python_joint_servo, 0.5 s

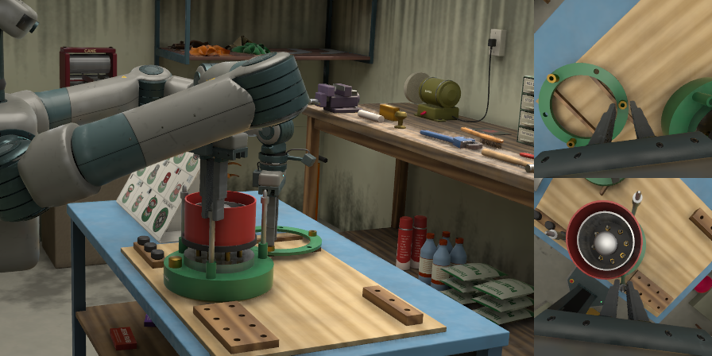R joints 116 29 -98 121 -68 83 -121, 465 -84 197, 0 0 -100, 51 -86 0, 16. L joints 101 24 -108 81 -78 78 -158, 694 140 61, 0 0 -100, -53 -85 0, 33. Torso joints 626. Base. Camera -115 -1632 646, 40 89 -22, 92 -40 4
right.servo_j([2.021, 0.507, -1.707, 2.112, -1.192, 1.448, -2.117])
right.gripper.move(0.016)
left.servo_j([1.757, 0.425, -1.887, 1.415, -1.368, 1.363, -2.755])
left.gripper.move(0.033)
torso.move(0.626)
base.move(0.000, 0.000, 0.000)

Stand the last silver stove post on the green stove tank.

right.servo_j([2.013, 0.506, -1.711, 2.115, -1.202, 1.443, -2.113])
right.gripper.move(0.031)
left.servo_j([1.746, 0.425, -1.890, 1.413, -1.375, 1.354, -2.754])
